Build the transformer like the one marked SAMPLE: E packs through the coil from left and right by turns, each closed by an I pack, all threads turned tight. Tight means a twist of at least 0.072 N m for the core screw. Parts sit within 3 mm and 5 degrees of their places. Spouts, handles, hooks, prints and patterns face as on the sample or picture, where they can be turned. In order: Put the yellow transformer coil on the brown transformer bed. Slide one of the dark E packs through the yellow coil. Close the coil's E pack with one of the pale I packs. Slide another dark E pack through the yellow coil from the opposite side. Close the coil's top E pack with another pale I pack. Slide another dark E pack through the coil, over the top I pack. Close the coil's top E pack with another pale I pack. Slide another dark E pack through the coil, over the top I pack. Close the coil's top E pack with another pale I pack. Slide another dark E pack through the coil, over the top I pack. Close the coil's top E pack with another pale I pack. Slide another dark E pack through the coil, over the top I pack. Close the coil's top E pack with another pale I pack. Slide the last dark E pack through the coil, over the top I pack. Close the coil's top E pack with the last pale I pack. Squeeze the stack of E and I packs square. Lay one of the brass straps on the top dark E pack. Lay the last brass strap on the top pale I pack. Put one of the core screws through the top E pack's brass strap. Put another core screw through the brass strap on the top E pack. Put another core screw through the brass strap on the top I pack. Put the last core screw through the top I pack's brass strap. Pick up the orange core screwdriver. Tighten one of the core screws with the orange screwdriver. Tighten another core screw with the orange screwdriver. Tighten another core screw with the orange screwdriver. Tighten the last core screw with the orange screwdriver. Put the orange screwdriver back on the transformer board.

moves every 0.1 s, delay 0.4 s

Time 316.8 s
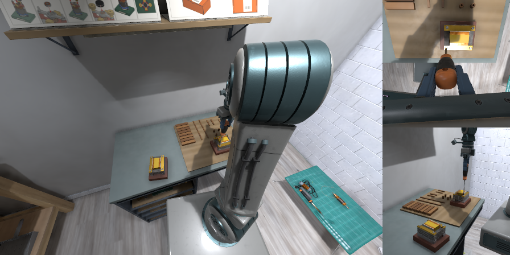C547 R545622361499600500587501549031e527522286

R501500500500443499500
R501500500500443499500
R501501500500446499500
R500503500500464500500
R500505500499489500500
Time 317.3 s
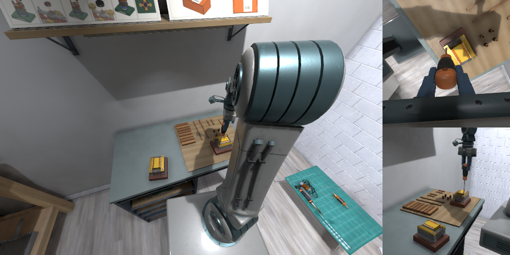C547 R545622361499600500507500600031e529522286

R499504500499520500500e494501504
R499503499499543500500e493501503
R499503499500555501500
R500503499500558501500
R500503500499559501500
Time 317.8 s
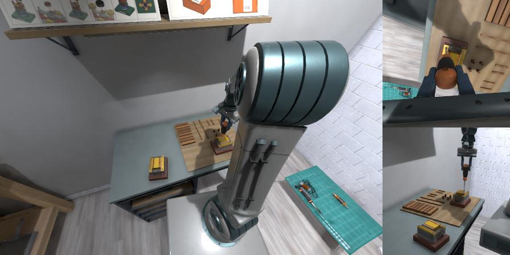C547 R545623361500600500443500582031e529522286

R499503500499559501500
R499503500499559501500
R499503499500559501500
R499503499500559502500
R499503500500559502500e492501503
